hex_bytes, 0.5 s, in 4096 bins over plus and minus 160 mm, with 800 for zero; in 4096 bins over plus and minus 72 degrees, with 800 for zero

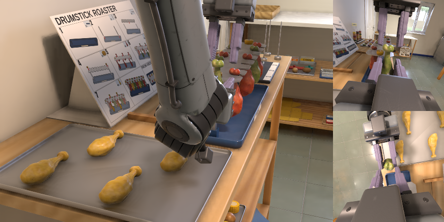R 109 179 760, -12 94 -32, -93 0 37, 33. L 103 230 738, 37 -5 93, 93 5 -37, 32. Base. Camera 397, 0 36 93, 100 0 0

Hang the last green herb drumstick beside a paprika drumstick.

86780382D800800800A6B80881A88780E8137FEB5A800800800
